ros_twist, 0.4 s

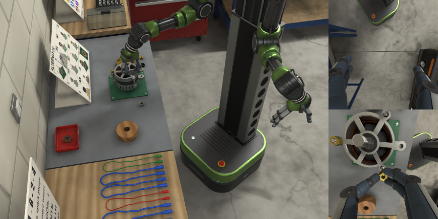R 468 -272 163, -5 2 -100, -93 36 5, 6, tips 0 -15 145, 12 9 146, -12 8 146. L 198 481 256, 0 0 -100, -81 59 0, 126, tips 0 75 145, 12 -74 147, -12 -74 147. Base. Camera 1175 893 1439, -40 -52 -76, -77 63 -3

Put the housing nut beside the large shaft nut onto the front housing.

right_twist: {linear: {x: 0.002, y: -0.006, z: -0.016}, angular: {x: 0.01, y: -0.02, z: 0.05}}
right_gripper: {position: 0.000}
right_thumb: {thumb_x: 0.000, thumb_y: 0.000, thumb_z: 0.000}
right_index: {index_x: 0.000, index_y: 0.000, index_z: 0.000}
right_middle: {middle_x: 0.000, middle_y: 0.000, middle_z: 0.000}
left_twist: {linear: {x: 0.000, y: 0.000, z: 0.000}, angular: {x: 0.00, y: 0.00, z: 0.00}}
left_gripper: {position: 0.126}
left_thumb: {thumb_x: 0.000, thumb_y: 0.000, thumb_z: 0.000}
left_index: {index_x: 0.000, index_y: 0.000, index_z: 0.000}
left_middle: {middle_x: 0.000, middle_y: 0.000, middle_z: 0.000}
cmd_vel: {linear: {x: 0.000, y: 0.000}, angular: {z: 0.000}}
